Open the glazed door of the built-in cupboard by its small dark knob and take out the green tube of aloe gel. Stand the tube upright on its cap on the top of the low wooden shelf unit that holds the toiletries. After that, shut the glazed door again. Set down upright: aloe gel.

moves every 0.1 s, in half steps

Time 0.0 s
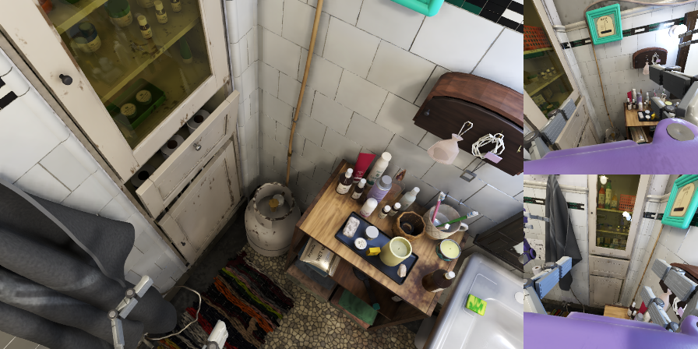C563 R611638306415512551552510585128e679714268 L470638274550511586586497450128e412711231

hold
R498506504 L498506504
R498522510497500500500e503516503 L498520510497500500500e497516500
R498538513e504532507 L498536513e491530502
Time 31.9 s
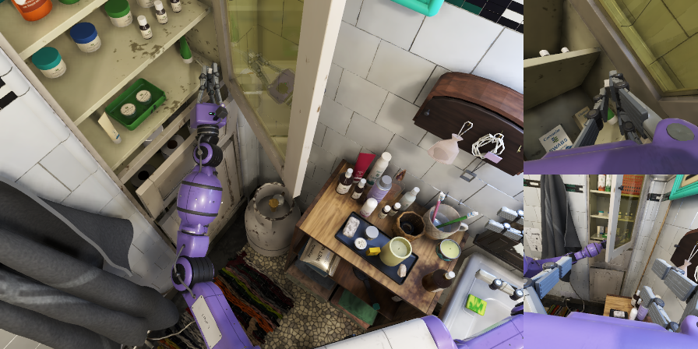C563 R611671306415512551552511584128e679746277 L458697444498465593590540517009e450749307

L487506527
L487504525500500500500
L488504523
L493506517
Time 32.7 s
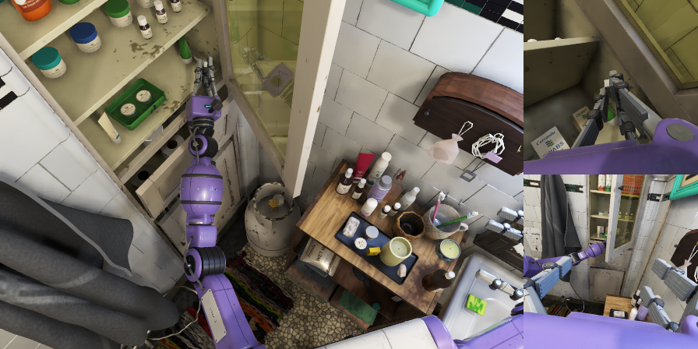C563 R611671306415512551552511584128e679746277 L453698450497465593590540518009e458746313

L485498498500486500500
L487500498500486500500
L487500498500486500500
L486500496500484500500
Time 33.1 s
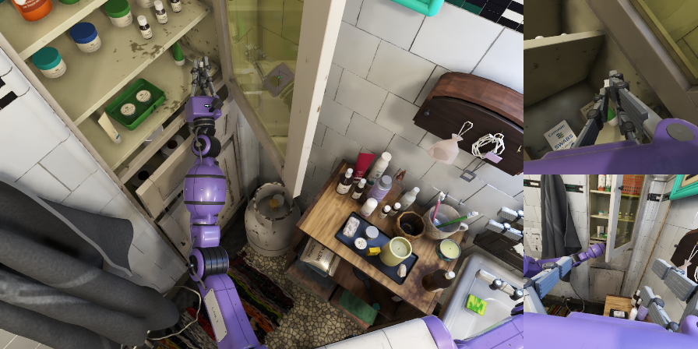C563 R611671306415512551552511584128e679746277 L450698450488465593587540527009e461748313

L488500495500486500500
L490500495501488502500e521516506
L495500497501492502500e520514504
L503500495500496500500e510510502
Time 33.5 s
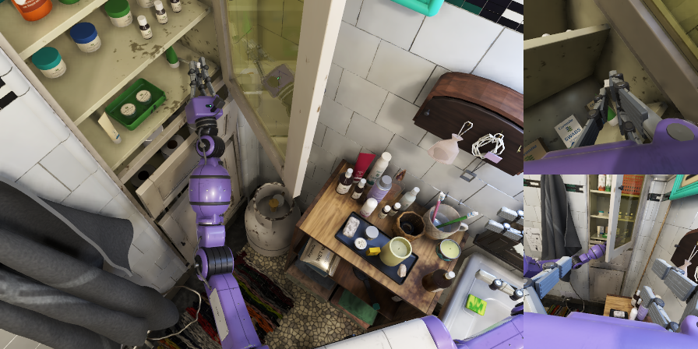C563 R611671306415512551552511584128e679746277 L448699449480465591584541535009e465751314

L511496491e499510496
L518494487e492512494
L523496480e485516489
L527492474e481518485
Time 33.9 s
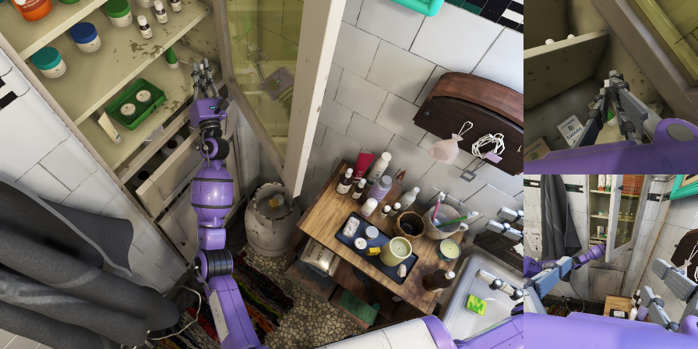C563 R611671306415512551552511584128e679746277 L452698446479465591584541535009e463754313

L526490469e481518485
L522496473e484516488
L515496481e489510491
L508498491e495504497
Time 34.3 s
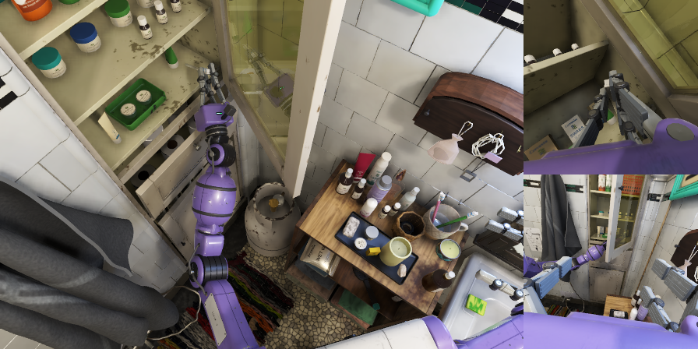C563 R611671306415512551552511585128e679746277 L456696440479465591584541535009e460757310

Le500502500
hold
hold
L495498497500498494500
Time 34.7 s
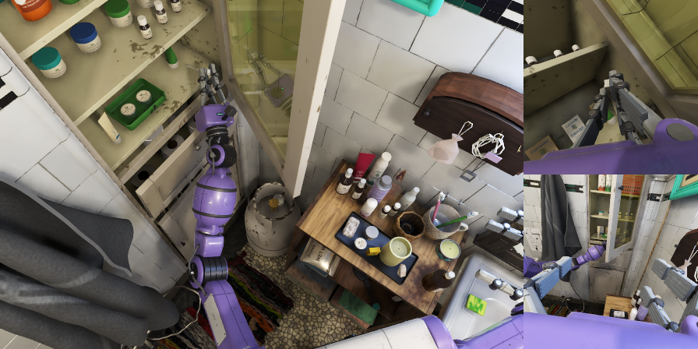C563 R611671306415512551552511584128e679746277 L457696440479465591584541535009e459757310

L488494495502498487500
L480492489506500479500
L470488484506498471500
L464488481506498468500
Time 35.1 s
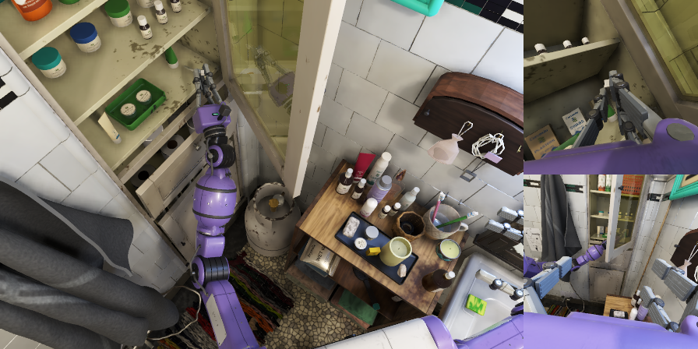C563 R611671306415512551552511584128e679746277 L452694438473466590589526537009e461759310

L462488480507498465500
L459492480508498464500
L457492481508498464500
L456496483507498465500
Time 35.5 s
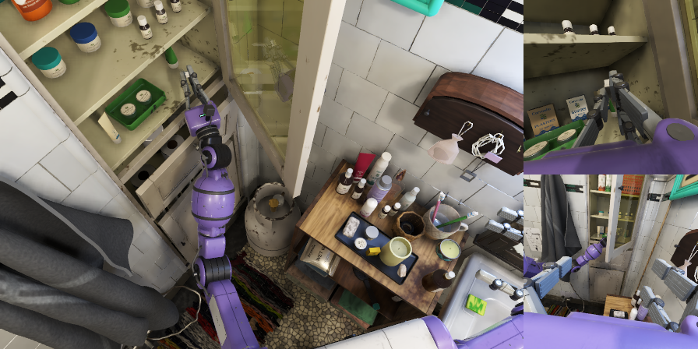C563 R611671306415512551552511584128e679746277 L443692434463470588592500538009e463760310

L456494483507498465500
L454496484507498465500
L453498488505498464500
L452500491505498464500
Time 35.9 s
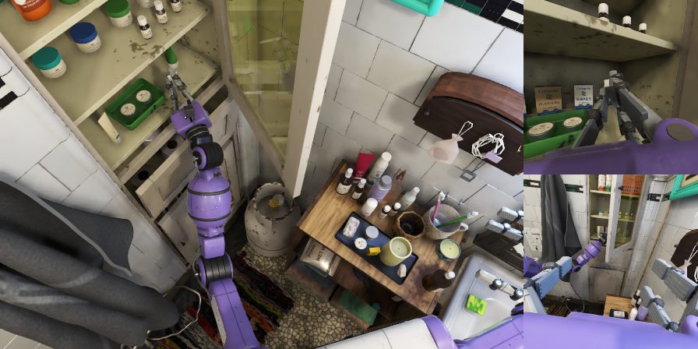C563 R611671306415512551552511584128e679746277 L433692430455477586588473538009e464759311

L451500492507498465500e515488511
L451502495507498465500
L450504501505498464500
L449506505505498464500
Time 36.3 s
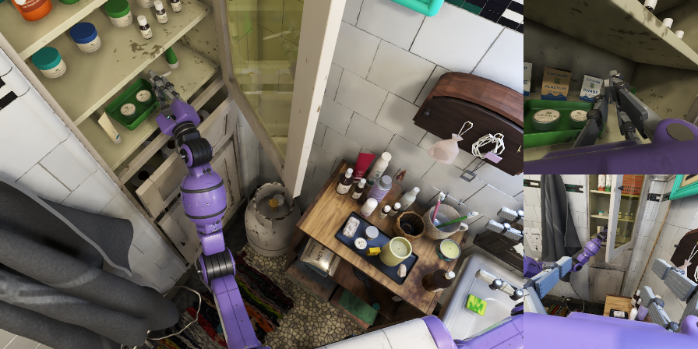C563 R611671306415512551552511584128e679746277 L422692430449486585577448537009e466755314

L450508509505498464500
L451506516507498465500
L453506522505500466500
L460508527503500470500
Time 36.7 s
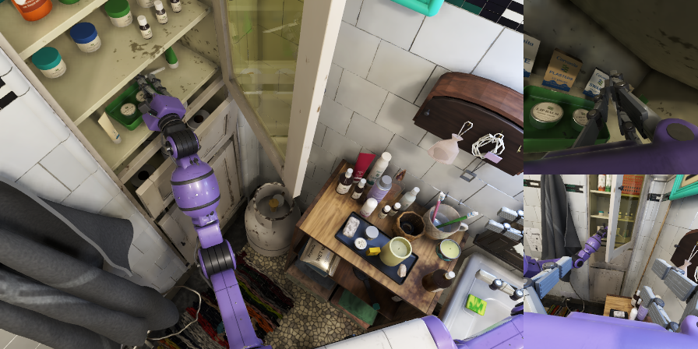C563 R611671306415512551552511584128e679746277 L411694433447496584560428535009e467746316

L471508531503500476500
L489508533501500486500
L503506531500500494500
L508506530
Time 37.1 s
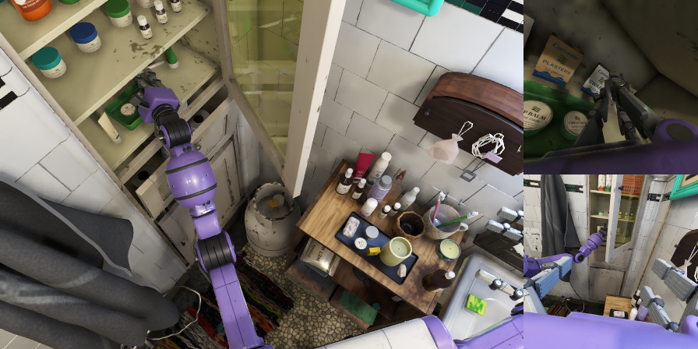C563 R611671306415512551552511584128e679746277 L408696440446502584551421534009e468734318

L509506529
L507504520
L506502513
L505500506500504500500
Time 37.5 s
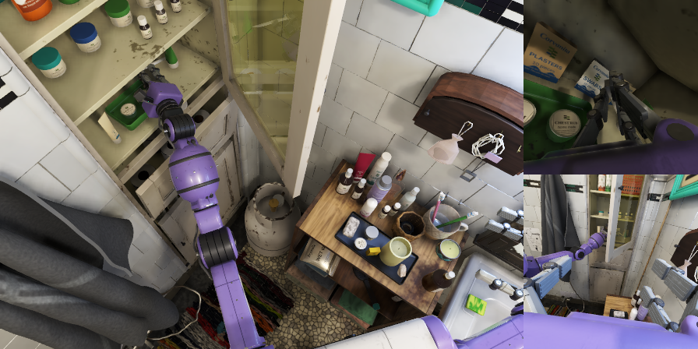C563 R611671306415512551552511584128e679746277 L410697445446501584551421534009e469727319

L508500501499508498500
L510502499499512496500
L513500499500516497500
L510500499499518498500
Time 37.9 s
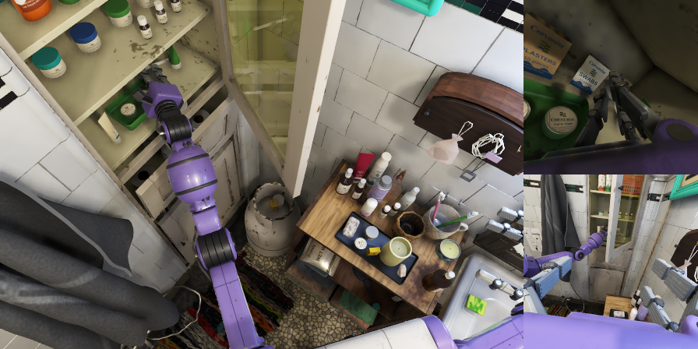C563 R611671306415512551552511584128e679746277 L412697445454503589552420530009e468730319

L506500500497520497500
L506498500499520496500
L506498500500518497500
L506500500499518498500e489494496
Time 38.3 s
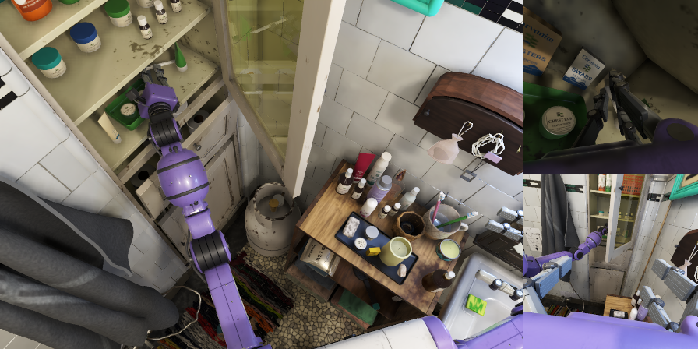C563 R611671306415512551552511584128e679746277 L413696445467505594554419523009e464730317

L506500500497520497500
L504498499497518497500
L503498497497518497500
L504502499497518497500
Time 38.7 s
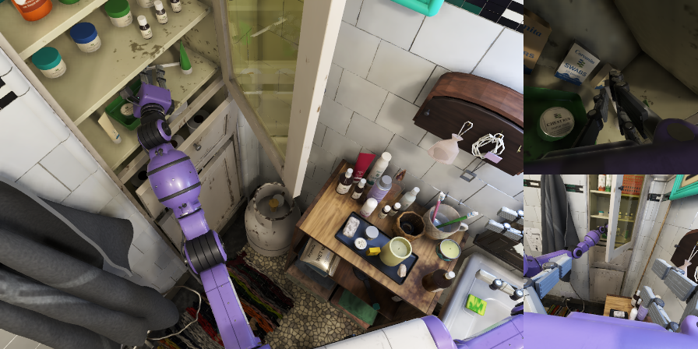C563 R611671306415512551552511584128e679746277 L414696445478507597556419518009e461727316

L504500499499518498500
L503500500499514498500
L503500500499510498500
L502498499499506498500
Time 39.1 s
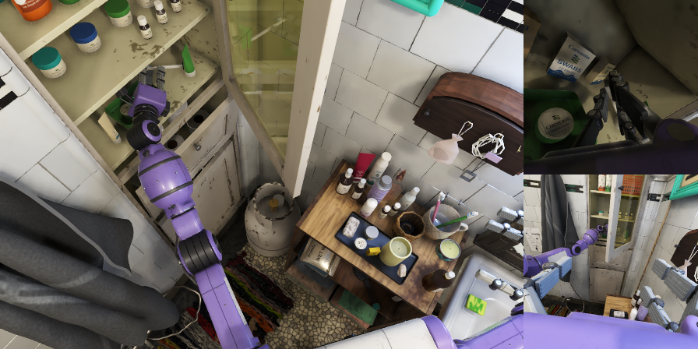C563 R611671306415512551552511584128e679746277 L415696445491508599556418512009e459721314

hold
L500502500
hold
hold
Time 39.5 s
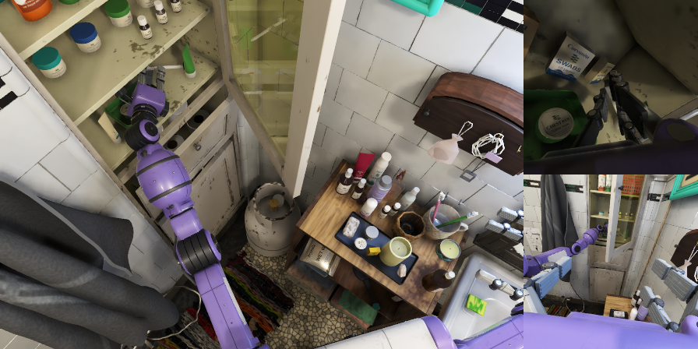C563 R611671306415512551552511584128e679746277 L415696445492509599556418512009e458721314

hold
L502500499500498500500
L500500497501496502500
L498500494501492502500
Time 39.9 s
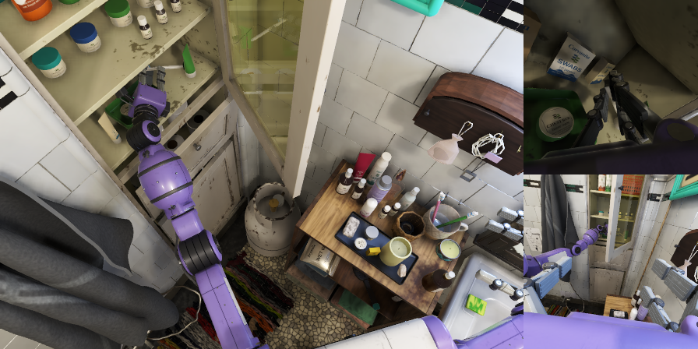C563 R611671306415512551552511584128e679746277 L415697444490508599556418513009e459723315

L496498490501490502500
L498496483501486504500
L500496476504482507500
L502500469507482508500
